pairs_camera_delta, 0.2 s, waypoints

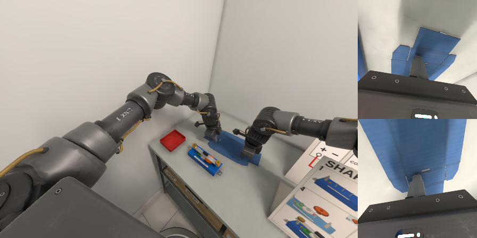R 356 193 650, 11 65 75, 58 -66 49, 0. L 220 127 725, 32 72 61, 54 -67 51, 0. Base. Camera 1436, 0 -76 -65

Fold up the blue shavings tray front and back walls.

R: position x=-25 y=+3 z=+6 rotation rx=-6.5 ry=-4.8 rz=+1.8 | L: position x=-29 y=+6 z=+0 rotation rx=-6.0 ry=-3.3 rz=+3.1 | base forward=+0 left=+0 turn_left=+0.0
